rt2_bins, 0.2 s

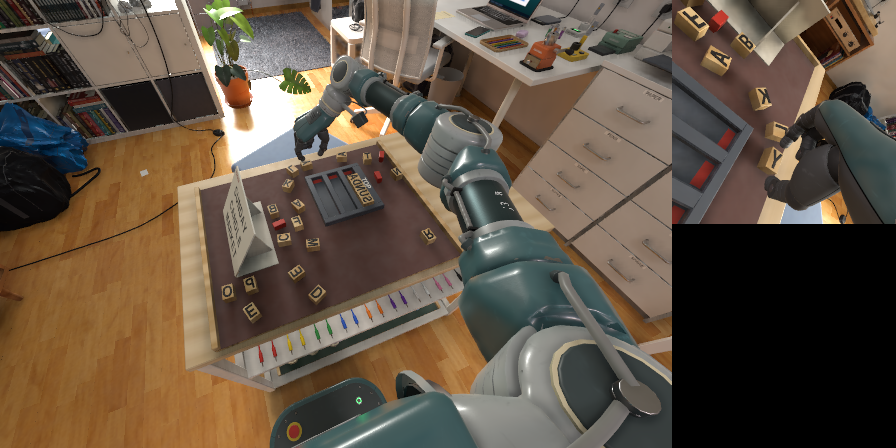R 693 -178 67, 17 0 -99, -3 100 0, 22, tips 15 21 124, 15 73 125, 6 44 73, -10 41 64, -21 39 58. Base. Camera 123 -30 550, 54 -21 -81, -36 -93 0

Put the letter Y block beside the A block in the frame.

0 137 137 126 128 124 129 196 128 128 128 128 128 128 128 128 128 128 128 129 128 128 129 128 128 128
